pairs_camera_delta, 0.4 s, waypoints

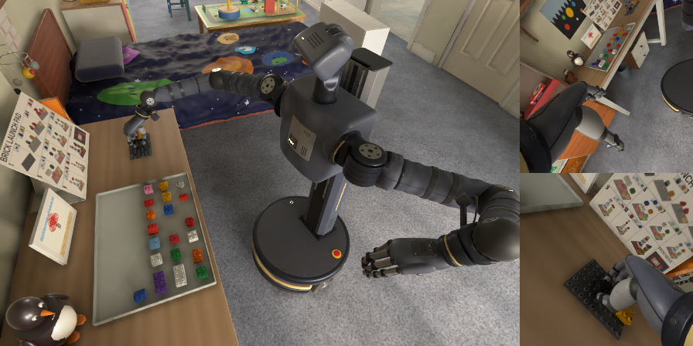R -552 -132 1286, -3 68 74, -82 41 -41, 14, tips 15 27 124, 15 66 125, 6 45 63, -10 42 56, -22 42 51. L 305 214 647, -2 67 74, 98 17 -13, 96, tips 15 12 123, 21 -106 124, 4 -106 125, -13 -107 122, -28 -104 102. Base. Camera 902, 2 -67 -74

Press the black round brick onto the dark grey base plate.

R: position x=+0 y=+7 z=+8 rotation rx=+0.2 ry=+0.2 rz=-0.3 grip=-13 thumb thumb_x=+2 thumb_y=+26 thumb_z=-10 index index_x=+5 index_y=-26 index_z=-11 middle middle_x=+0 middle_y=-1 middle_z=+0 ring ring_x=+0 ring_y=+1 ring_z=+0 little little_x=+1 little_y=-1 little_z=+1 | L: position x=-2 y=+0 z=+0 rotation rx=+0.0 ry=+0.1 rz=-0.1
